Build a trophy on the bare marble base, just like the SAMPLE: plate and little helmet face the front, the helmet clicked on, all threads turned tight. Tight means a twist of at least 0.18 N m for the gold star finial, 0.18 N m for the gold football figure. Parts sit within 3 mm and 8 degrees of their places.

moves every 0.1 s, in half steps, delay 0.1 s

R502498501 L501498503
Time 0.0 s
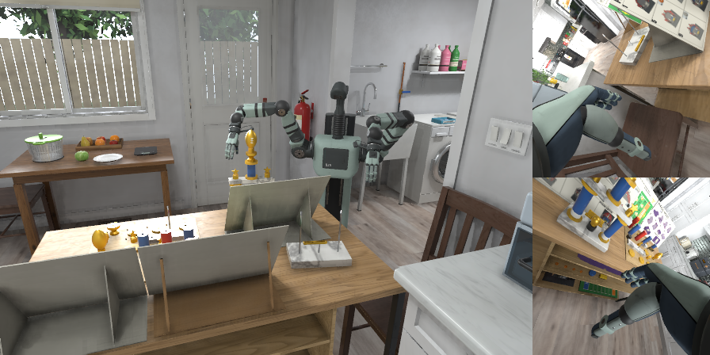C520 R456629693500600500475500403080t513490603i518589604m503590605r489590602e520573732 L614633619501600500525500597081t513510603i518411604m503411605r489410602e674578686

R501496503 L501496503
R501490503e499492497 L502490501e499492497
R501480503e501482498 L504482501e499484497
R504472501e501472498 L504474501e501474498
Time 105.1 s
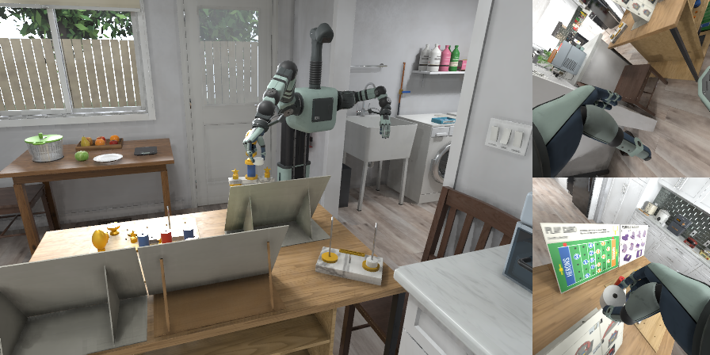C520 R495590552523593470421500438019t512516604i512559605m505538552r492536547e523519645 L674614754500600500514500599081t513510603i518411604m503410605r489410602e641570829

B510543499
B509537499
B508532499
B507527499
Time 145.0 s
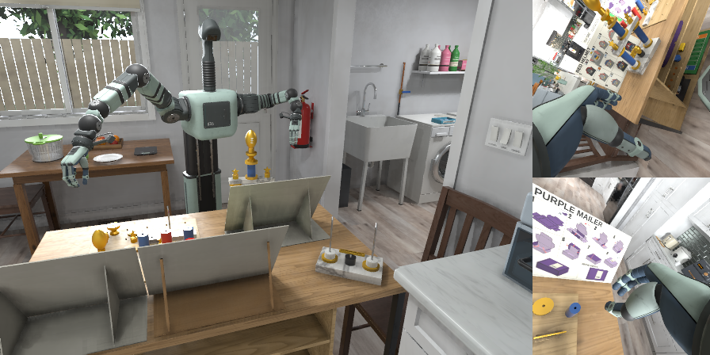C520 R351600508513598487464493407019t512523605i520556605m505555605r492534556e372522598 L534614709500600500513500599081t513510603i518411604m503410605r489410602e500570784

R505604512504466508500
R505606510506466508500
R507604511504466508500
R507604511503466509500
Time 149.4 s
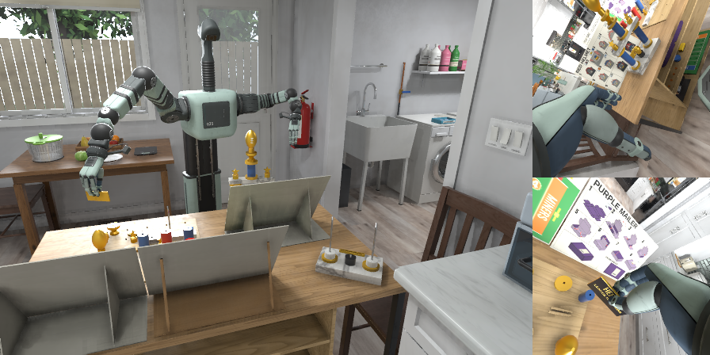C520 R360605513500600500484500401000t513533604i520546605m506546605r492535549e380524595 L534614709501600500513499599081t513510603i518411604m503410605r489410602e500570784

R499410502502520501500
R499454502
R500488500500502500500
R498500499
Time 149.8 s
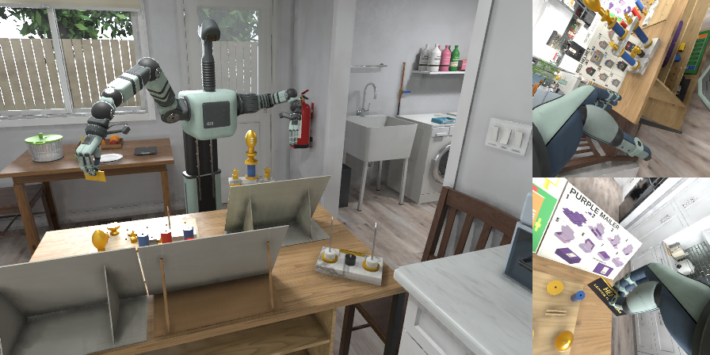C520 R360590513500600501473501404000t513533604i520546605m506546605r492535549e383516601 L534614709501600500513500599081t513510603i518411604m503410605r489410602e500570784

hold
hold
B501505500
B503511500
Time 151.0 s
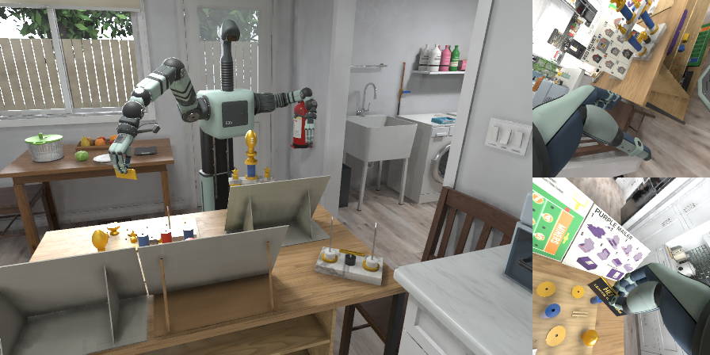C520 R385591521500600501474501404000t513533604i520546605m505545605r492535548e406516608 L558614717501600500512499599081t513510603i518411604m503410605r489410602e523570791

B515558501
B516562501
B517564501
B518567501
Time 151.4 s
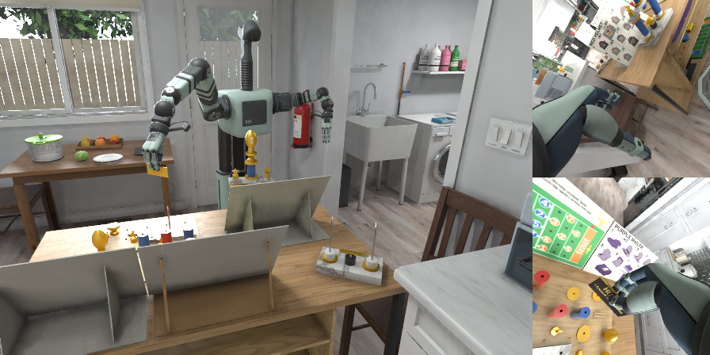C520 R411591528499600501474501403000t513533604i520546605m505545604r492536548e430516616 L583614725501600500512499599081t513510603i518411604m503410605r489410602e546570799

B519568501
B519570501
B519571501
R499498502m500497499 B519572501
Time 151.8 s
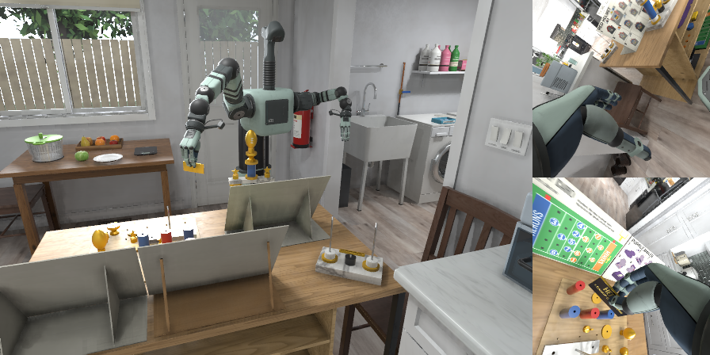C520 R440590537499600501474501403000t513533604i520546605m505545604r492536548e459516625 L612614735501600500512499599081t513510603i518411604m503410605r489410602e574570809

B519572501
B519571501
B519570501
B518568501
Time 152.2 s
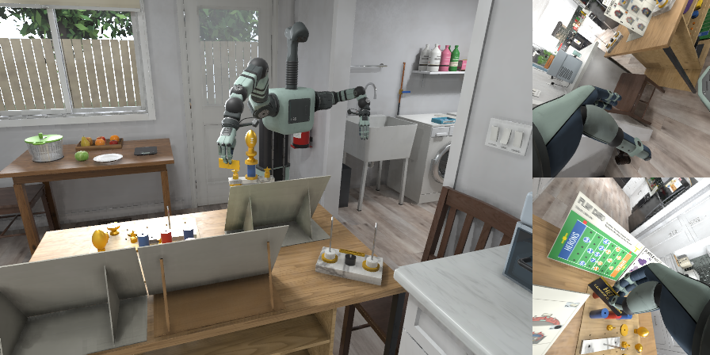C520 R470590547499600501474501403000t513533604i520546605m505545605r492536548e489516634 L642614745501600500512500599081t513510603i518411604m503410605r489410602e604570819

B517565501
B517562501
B516559501
B515556500
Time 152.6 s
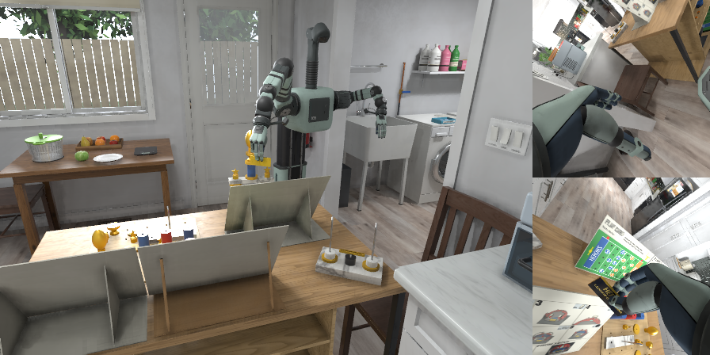C520 R498590556499600501475501403000t513533604i520546605m505545605r492536548e516516643 L668614754500600500511500599081t513510603i518411604m503410605r489410602e631570828

B514552500
B513547501
B511542501
B510537500
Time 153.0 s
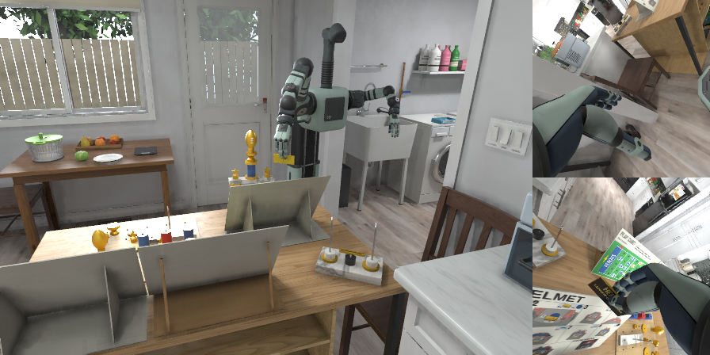C520 R519590563499600501475501403000t513533604i520546605m505546605r492536548e538516650 L689614761500600500511500599081t513510603i518411604m503410605r489410602e652570835

B508532500
B507526501
B505520501
B504514500
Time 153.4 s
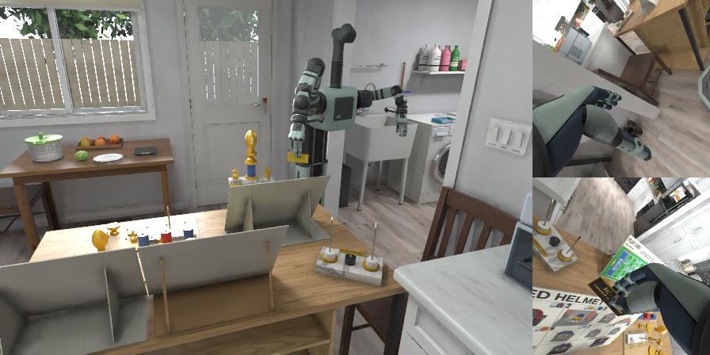C520 R532590567499600501475500403000t513533604i520546605m505545605r492536548e552516655 L702614766500600500511500599081t513510603i518411604m503410605r489410602e665570840

B502508500
B503502500
B508500501
B517499502
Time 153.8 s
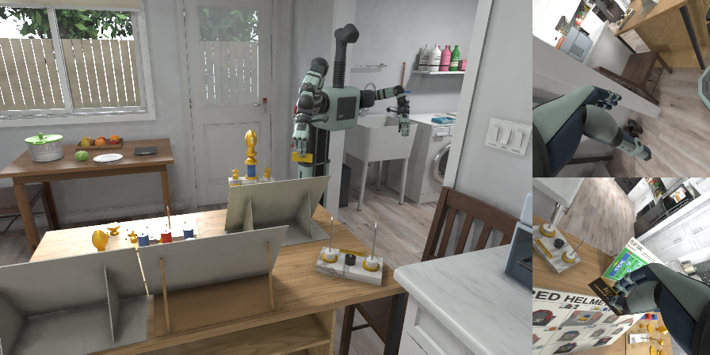C520 R534590568499600501475500403000t513533604i520546605m505545605r492536548e556516656 L704614767501600500511500599081t513510603i518411604m503410605r489410602e669570841

B526498503
B535498504
B543498506
B551498507
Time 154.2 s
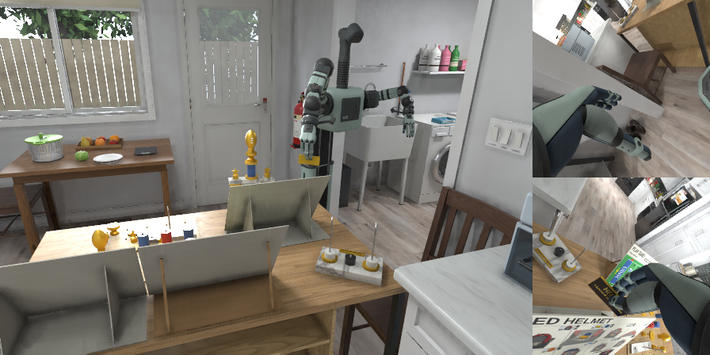C520 R542590557500600501476500403000t513533604i520546605m505545605r492536548e562516647 L710614758501600500510500600081t513510603i518411604m503410605r489410602e674570833

B555497507
B558497507
B560497507
B561497507
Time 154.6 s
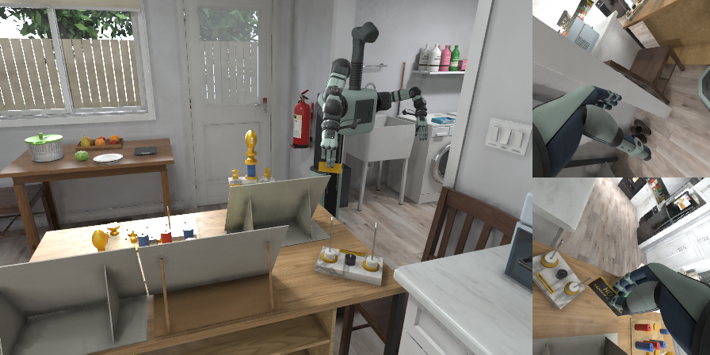C520 R558590535499600501478501402000t513533604i520546605m505545605r492536548e575516627 L722614740501600500508500600081t513510603i518411604m503410605r489410602e684570816

B560498507
B557498507
B551498507
B546497506
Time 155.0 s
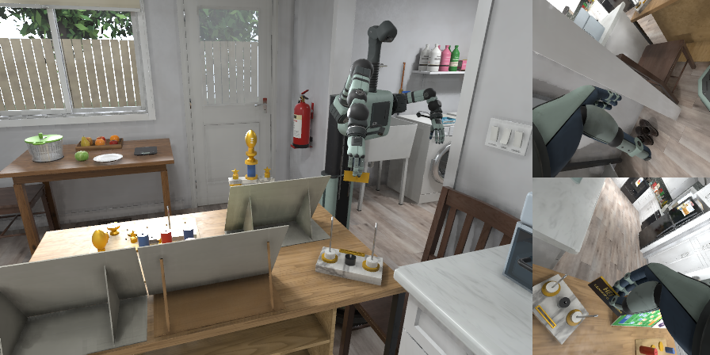C520 R576591513499600501480501402000t513533604i520546605m505545605r492536548e591516606 L736614721500600501506499600081t513510603i518411604m503410605r489410602e696570796

B539498505
B530498504
B521499503
B512500501
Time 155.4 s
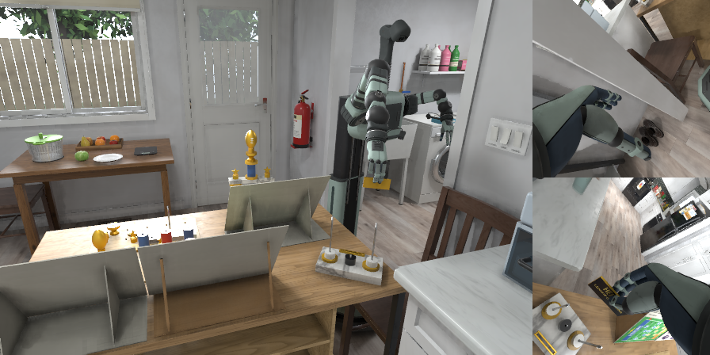C520 R587591500499600501481501402000t513533604i520546605m505545605r492536548e602516592 L744614710500600501504499600081t513510603i518411604m503410605r489410602e703570783

hold
hold
hold
hold
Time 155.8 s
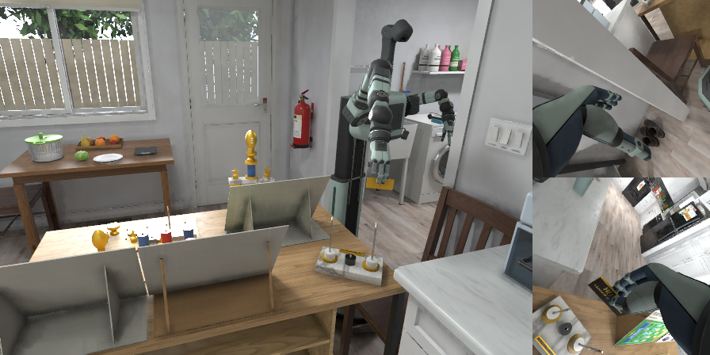C520 R588590500499600501481500402000t513533604i520546605m505545605r492536548e604516589 L745614709501600500504500600081t513510603i518411604m503410605r489410602e705570781

hold
hold
Rt500508497i500497499
hold
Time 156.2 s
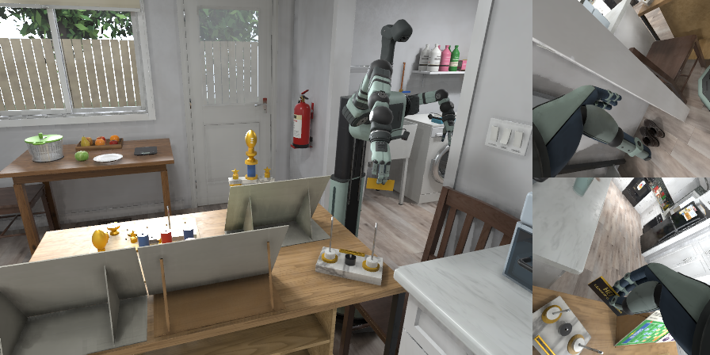C520 R589591499499600501481501402000t513533604i520546605m505545605r492536548e604516589 L745614709500600501504499600081t513510603i518411604m503410605r489410602e706570781

hold
hold
R491528522508502502500
R483560541516506503500
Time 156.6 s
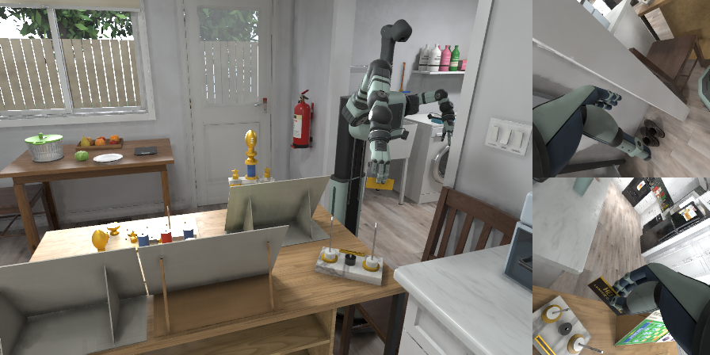C520 R588590499499600501481501402000t513533604i521546605m505546605r492536548e604516589 L745614709501600500504500600081t513510603i518411604m503410605r489410602e705570781

R480582544518506504500
R482590538518506504500
R485594533518506504500
R487596529518506504500
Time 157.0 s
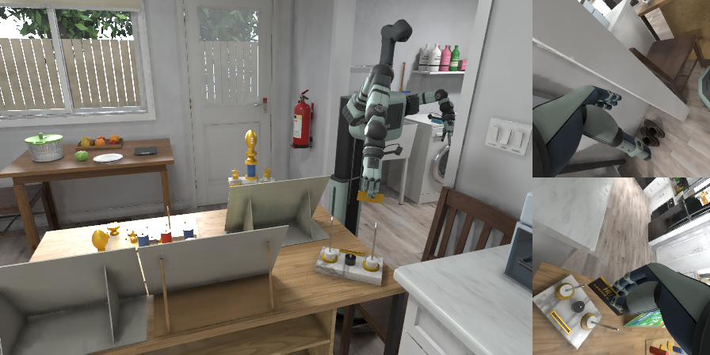C520 R585608508497599514477513404000t513533604i521546605m505546605r492536548e605520586 L745614709501600500504500600081t513510603i518411604m503410605r489410602e705570781

R487596527518506504500
R488596525518506504500
R488598524518506504500
R490596520516506503500
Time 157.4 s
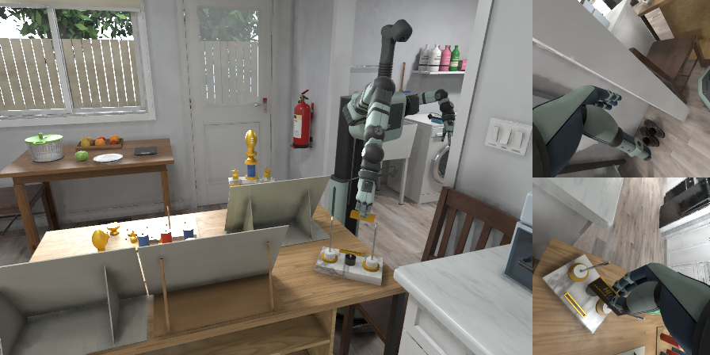C520 R582629514495596527472525407000t513533604i521546605m505546605r492536548e606531579 L745614709501600500504500600081t513510603i518411604m503410605r489410602e705570781

R490598520516506503500
R490596518516504503500
R493588517514504502500
R494574513510504503500
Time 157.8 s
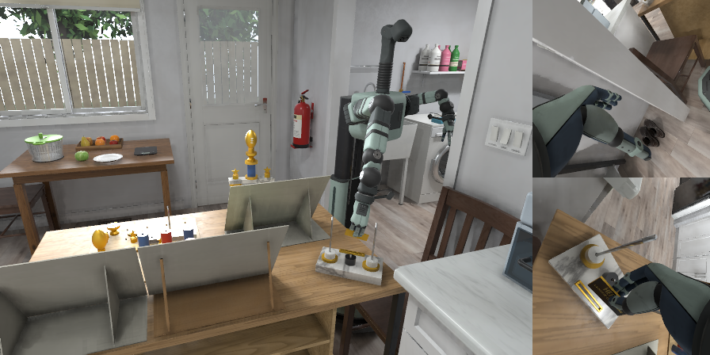C520 R581649518494592539468536412000t513533604i521546605m505546605r492536548e605547573 L745614709501600500504500600081t513510603i518411604m503410605r489410602e705570781

R498544508504502501500
R499514504
hold
hold
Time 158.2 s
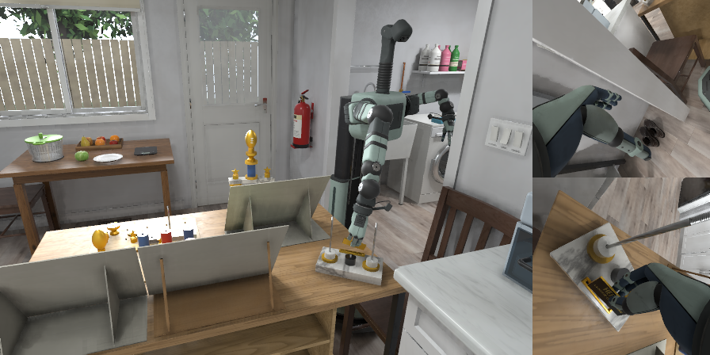C520 R580658519494591542467538414000t513533604i521546605m505546605r492536548e604556572 L745614709501600500504500600081t513510603i518411604m503410605r489410602e705570781

hold
R499500502
R497504501496498499500
R497508503492496498500
R496508505490494499500
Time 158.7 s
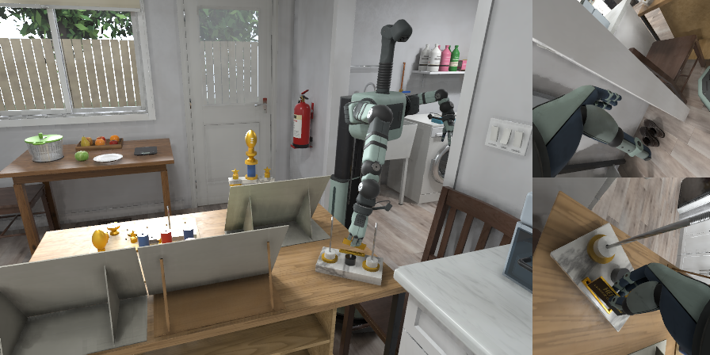C520 R580658519494591541467537413000t513533604i521546605m505546605r492536548e604556572 L745614709501600500504500600081t513510603i518411604m503410605r489410602e705570781

R496508505490496499500
R497508501492498498500
R497508501
R497508497
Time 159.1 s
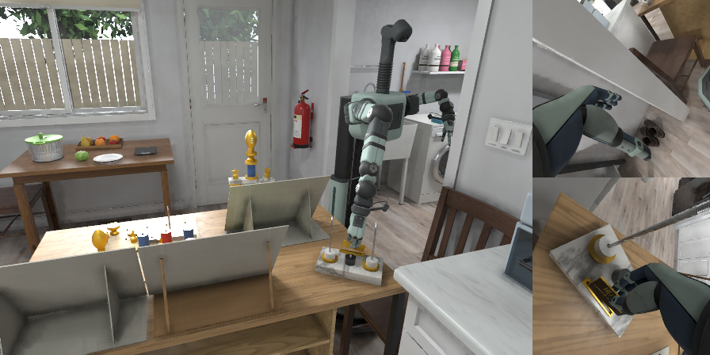C520 R580660519494593535470532410000t513533604i521546605m505546605r492536548e604555572 L745614709501600500504500600081t513510603i518411604m503410605r489410602e705570781

R497504495
R500502500492500504500t501507498i499496499
R503500509483500507500
R506496514477500507500
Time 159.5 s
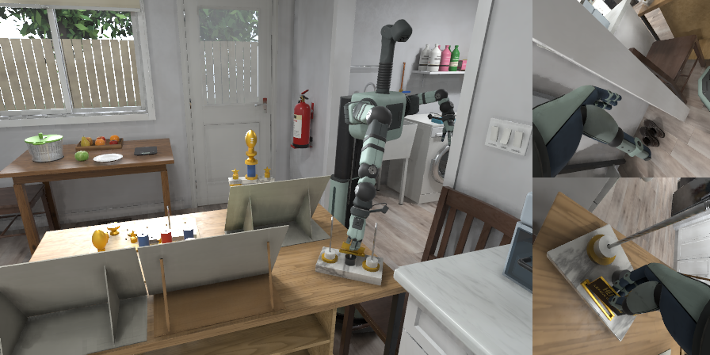C520 R579661518494594533470530409000t513533604i521546605m505546605r492536548e604557572 L745614709501600500504499600081t513510603i518411604m503410605r489410602e705570781

R505496516474500509500
R503498516470500509500
R503502516468500507500e532502504
R501506515470500501500e524506503
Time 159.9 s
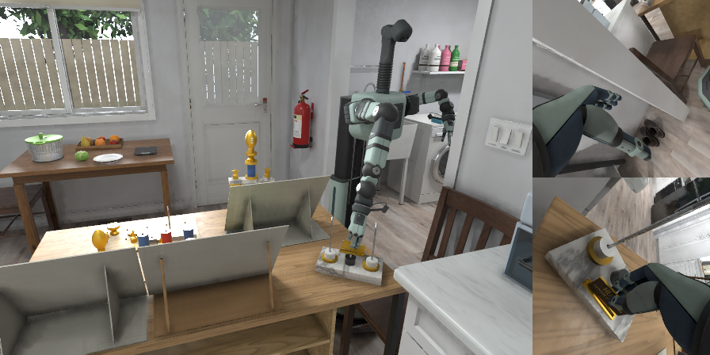C520 R580661520488598515468511406000t513533604i521545605m505545605r492536548e610554572 L745614709501600500504500600081t513510603i518411604m503410605r489410602e705570781

R498508514474500496500
R495510509481500486500
R492510506488500479500
R492508504491500481500
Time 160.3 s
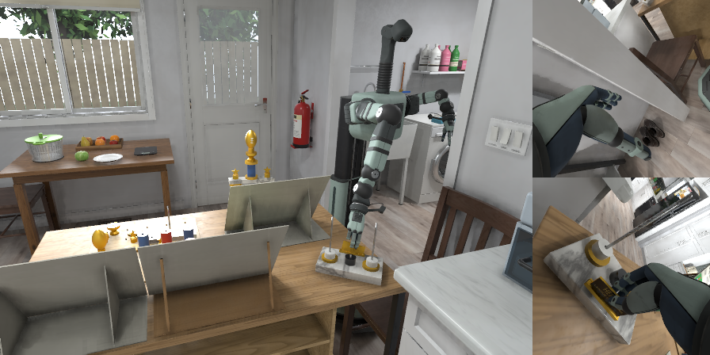C520 R580663522491600497468494405000t513532605i521545605m505545605r492536548e611555572 L745614709500600500504500600081t513510603i518411604m503410605r489410602e705570781

R495506503
R497504501
hold
hold
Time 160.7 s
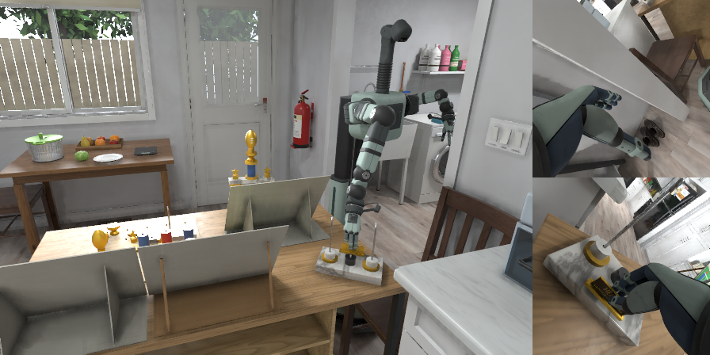C520 R580665522499600493468493406000t513532605i521545605m505545605r492536548e607556572 L745614709501600500504500600081t513510603i518411604m503410605r489410602e705570781

hold
hold
Rt501504499i499498499m500499500
Rt499500500i500499500m500499500
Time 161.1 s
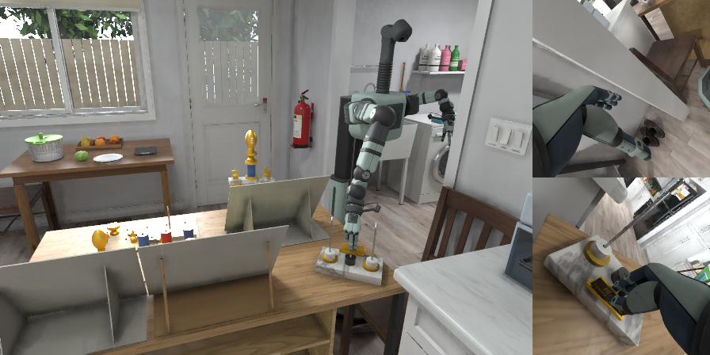C520 R580665522499600493468493406000t513532605i521545605m505545605r492536548e607556572 L745614709501600500504500600081t513510603i518411604m503410605r489410602e705570781

Rt500499500i500501500m500501500
R499500502i500501500
Rt500499500i500501500m500502500
Rt500499500i500502500
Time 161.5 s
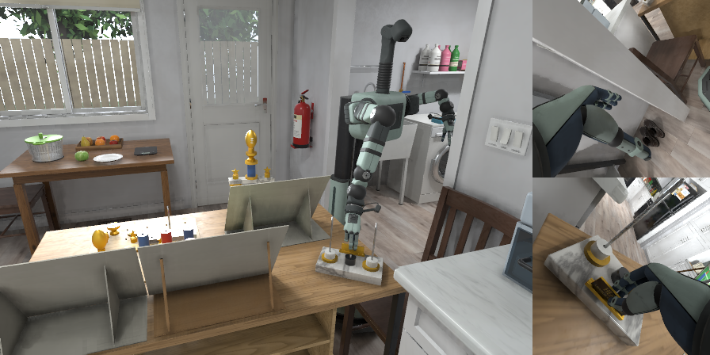C520 R580665522499600493468493406003t512531605i521547606m505546605r492536548e607556572 L745614709501600500504500600081t513510603i518411604m503410605r489410602e705570781

Rt500495500i500506500m500505500
Rt500492500i500509500m500508500r500499504
R497498501r500498505
Rr500498505
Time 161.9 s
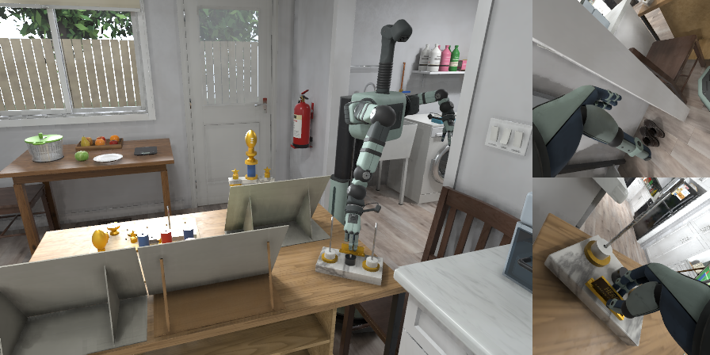C520 R580665523499600493468493406014t512526605i521553606m505552605r492535549e607556572 L745614709501600500504500600081t513510603i518411604m503410605r489410602e705570781

Ri499501500r500499504
Rm500501500r500500503
hold
hold
R497466501
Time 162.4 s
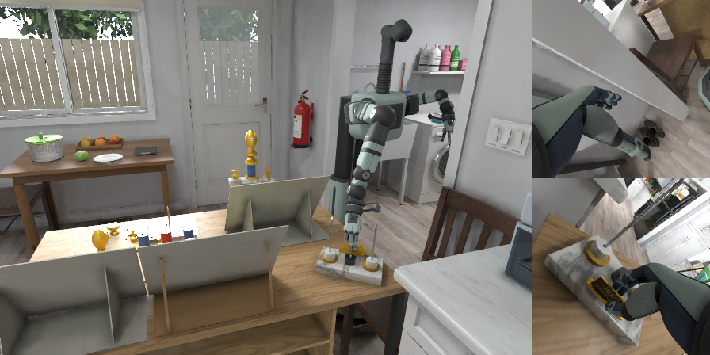C520 R580665522499600493468493406020t512523605i520555606m505555605r492534555e607556572 L745614709501600500504500600081t513510603i518411604m503410605r489410602e705570781

R498436499
R498448499
R499480502
hold
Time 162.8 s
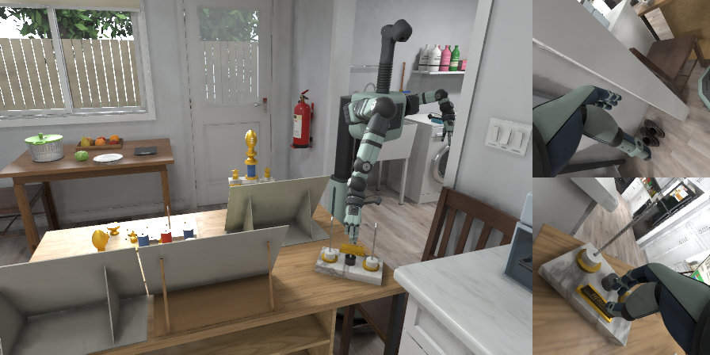C520 R579656522499600493468493406020t512523605i520555606m505556605r492534555e607548573 L745614709501600500504500600081t513510603i518411604m503410605r489410602e705570781

hold
hold
hold
Rt500499500i500502500
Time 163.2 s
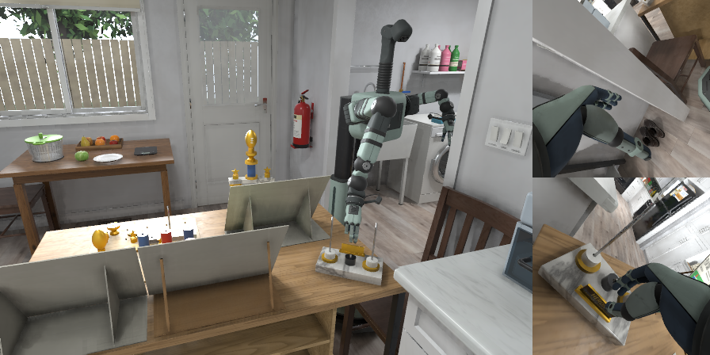C520 R580656522499600493468493406020t512523605i520555606m505556605r492534555e607548573 L745614709501600500504499600081t513510603i518411604m503410605r489410602e705570781

Rt500492501i499510502m499494497
Rt500481501i497522501m499484481
Rt500472499i495528499m500482468
Rt501474498i496524497m501487466
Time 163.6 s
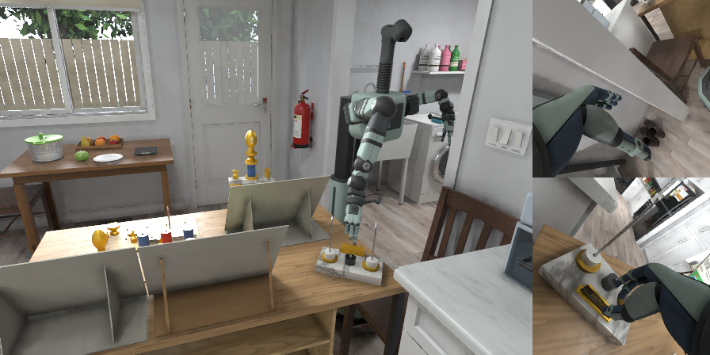C520 R580656522499600493468493406032t512512606i518570607m504544595r492534555e607548573 L745614709501600500504500600081t513510603i518411604m503410605r489410602e705570781

R497498501i496514496m501496476
hold
Rt500497499i498502499m500500494
hold
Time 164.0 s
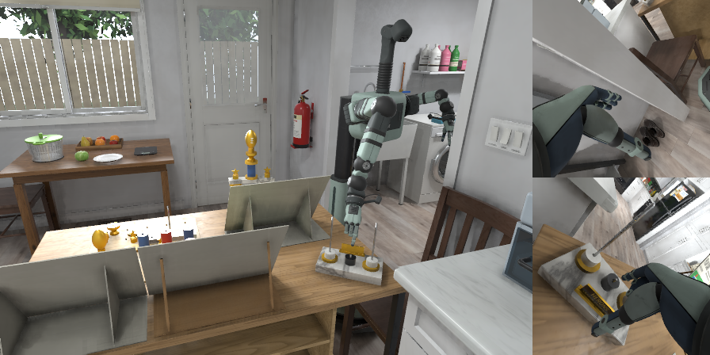C520 R579656522499600493468493406058t513491604i513586605m505536564r492534555e607548573 L745614709501600500504500600081t513510603i518411604m503410605r489410602e705570781

R497484497500496500500t499506501i499497501
R493446487502486501500t500510501i500493500
R490410478502478501500t500513501i500490501
R488396473503472499500t500512500i500490500
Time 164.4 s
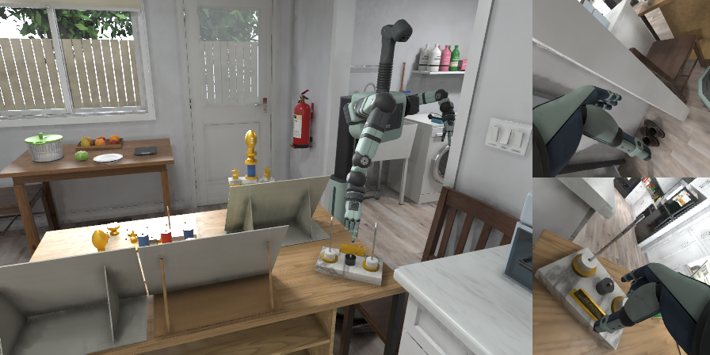C520 R579649520499600494474494404049t513497604i513581606m505536562r492534555e606544574 L745614709501600501504499600081t513510603i518411604m503410605r489410602e705570781

R486394472503470499500t500505500i500496500
R483396467502470501500t500505500i500495500m500500499
R482398463502468501500i500500499m500501500
R481400460504468499500t500504500i500497500
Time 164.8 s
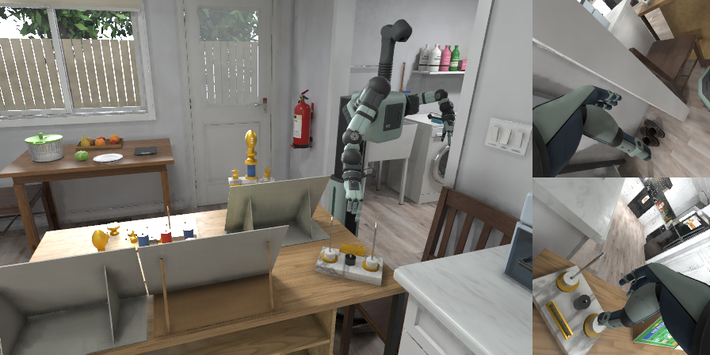C520 R576627514500600495495495400036t513505605i513574606m505536562r492534555e602531579 L745614709501600500504500600081t513510603i518411604m503410605r489410602e705570781

R480400458504470499500t500502500i500499500m500500501
R479404454502470501500t500506500i500493500m500500499r500500499
R478410449502468501500t500501500i500498500m500499500r500500501
R476426444503470499500t500503500i500496500r499500500
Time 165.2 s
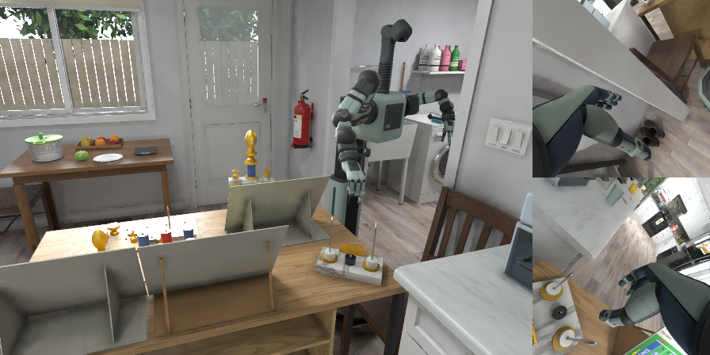C520 R572606505500600497518497402030t513510605i513570605m505537562r492534555e593526582 L745614709501600500504500600081t513510603i518411604m503410605r489410602e705570781

R476444444503472499500t500498500i500501500m500500501r500500501
R482468465i500501500e442538498
R491486489
hold
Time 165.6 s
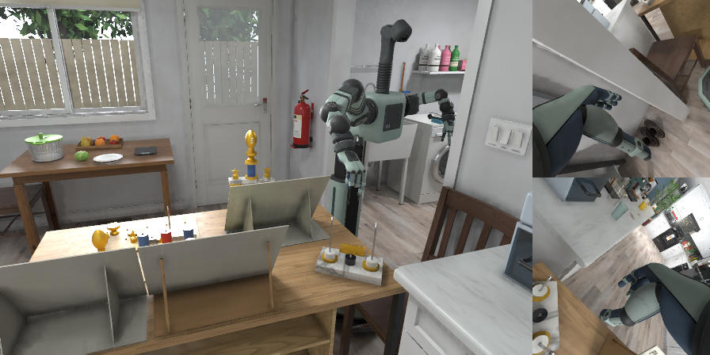C520 R567596495501600499533499406031t513509605i513569605m505537563r492534555e578533582 L744614709501600500504499600081t513510603i518411604m503410605r489410602e706570781

hold
hold
hold
B497500500
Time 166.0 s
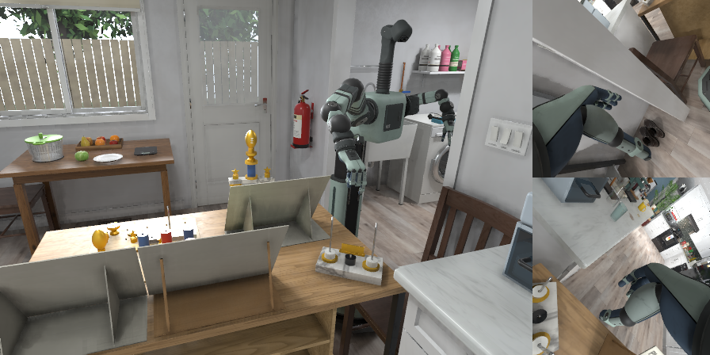C520 R568596496501600499533499406031t513509605i513570605m505537563r492534556e578533582 L745614709501600500504500600081t513510603i518411604m503410605r489410602e706570781

B488501499
B477503498
B465505497
B454506496
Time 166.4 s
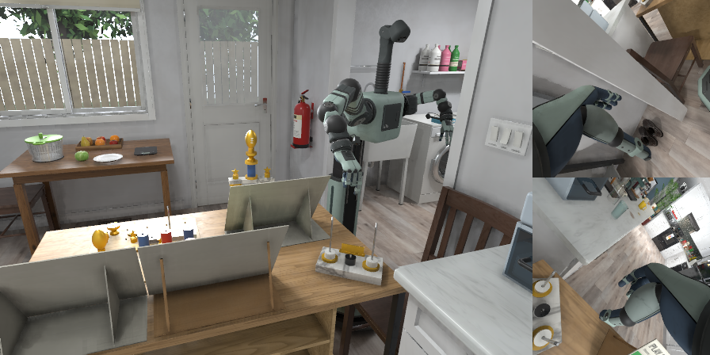C520 R564597500501600499533499405031t513509605i513570605m505537563r492534556e575533586 L742614713500600501505499600081t513510603i518411604m503410605r489410602e703570785

B445507495
B439508494
B435508493
B433508493
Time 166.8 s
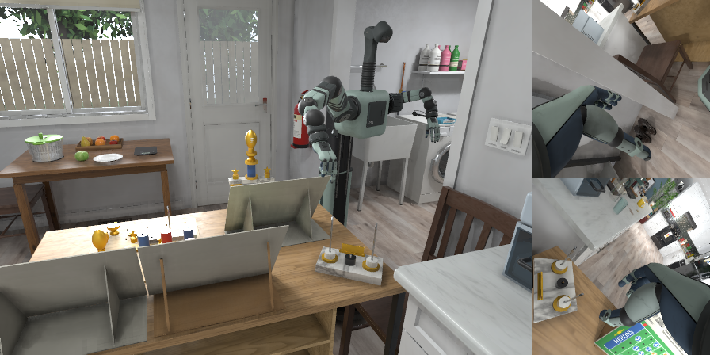C520 R549596523501600499531498405031t513509605i513570605m505537563r492534556e563532606 L730614733501600500506500600081t513510603i518411604m503410605r489410602e693570803

B433508494
B436508494
B440508494
B446507495
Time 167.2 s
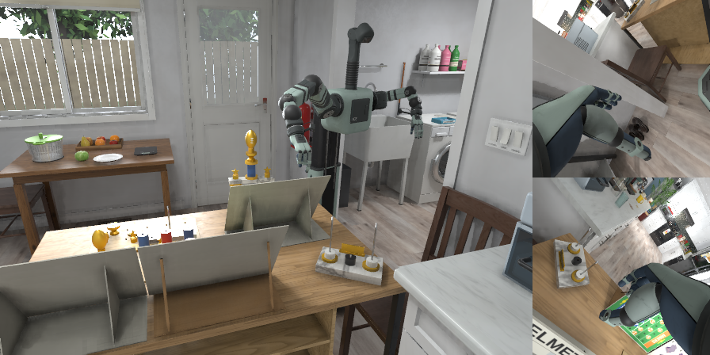C520 R531596549501600498529498404031t513509605i513570605m505537563r492534556e547533631 L717614755501600500508500600081t513510603i518411604m503410605r489410602e682570826

B454506496
B465504497
B476503498
B488501499
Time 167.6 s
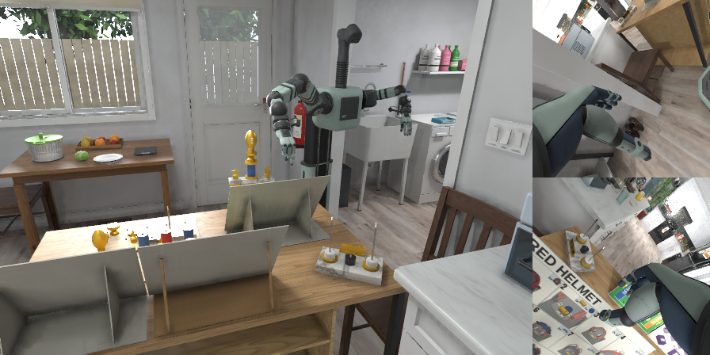C520 R521595566501600498528498404031t513509605i513570605m505537563r492534556e536533650 L708614770501600500509500600081t513510603i518411604m503410605r489410602e674570842

B497499499
B499494500
B497487500
R496500501500498500500 B495481500
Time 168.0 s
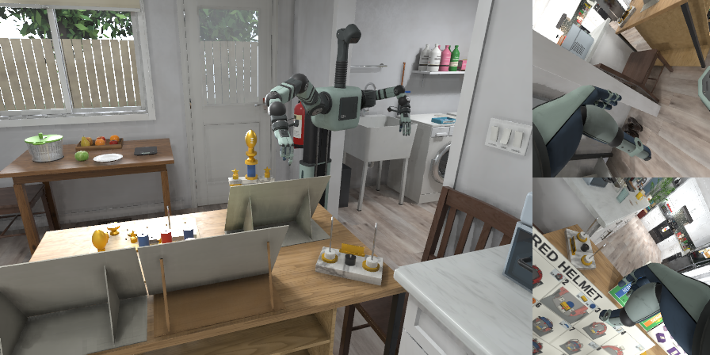C520 R520596566500600499528499404031t513509605i513570605m505537563r492534556e534533652 L707615770500600500509500600081t513510603i518411604m503410605r489410602e672570844

B494475499
B492469499
R496500501 B490463499
B489458500
